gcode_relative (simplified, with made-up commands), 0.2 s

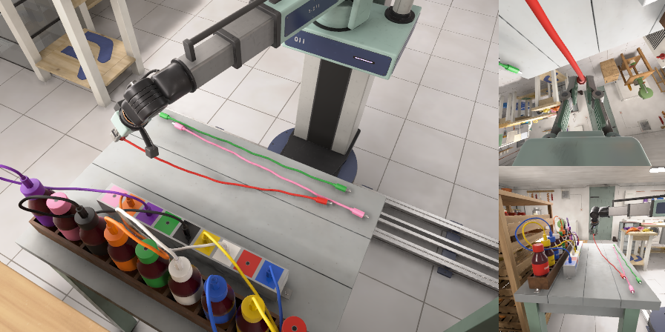R 690 -333 923, 0 -60 -80, 95 -25 18, 15. Base. Camera 1108 287 1666, -52 -29 -80, -48 88 -1

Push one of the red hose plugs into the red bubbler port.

G91 G1 X31.8 Y31.7 Z8.9 A6.6 B-4.9 C-4.9 S0.0
